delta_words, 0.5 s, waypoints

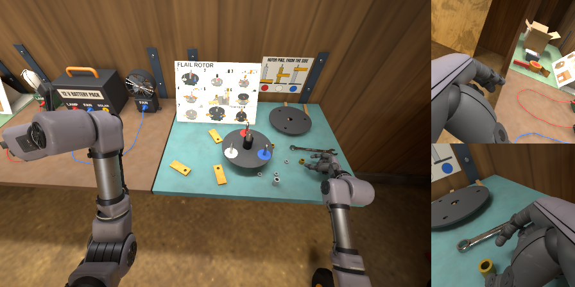R 404 632 443, -51 63 58, 75 0 66, 23, tips 15 20 124, 23 73 126, 5 44 74, -11 40 67, -27 38 60. L -434 326 328, -36 57 73, 90 0 44, 96, tips 15 12 123, 26 -105 124, 5 -106 125, -16 -106 122, -40 -102 103. Base. Head 4 49. Camera 671, 0 76 65, 100 0 0

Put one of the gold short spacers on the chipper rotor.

R left 17 down 24 away 18 tipaway 0 close 5t500503500i499496500m500500499r500500499l500500499 L right 0t500500500
